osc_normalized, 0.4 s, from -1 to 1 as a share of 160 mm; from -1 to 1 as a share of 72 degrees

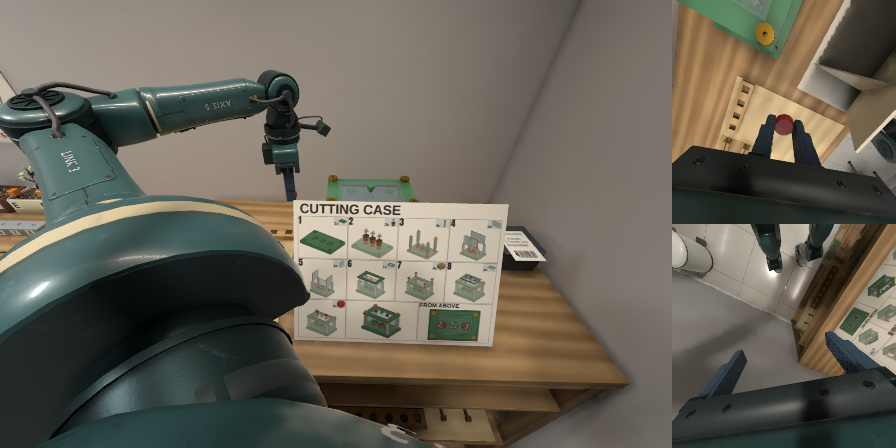R 329 -125 383, 0 0 -100, 0 100 0, 110. L 304 533 237, 0 0 -100, -44 -90 0, 24. Base. Head 53 38. Camera 81 68 543, 47 62 -62, 80 -61 0

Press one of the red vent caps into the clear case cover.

[0.000, 0.000, 0.000, 0.000, 0.000, 0.000, -1.00, 0.564, -0.104, 0.067, -0.003, 0.004, 0.075, 0.97, 0.000, 0.000, 0.000, 0.000, 0.000]
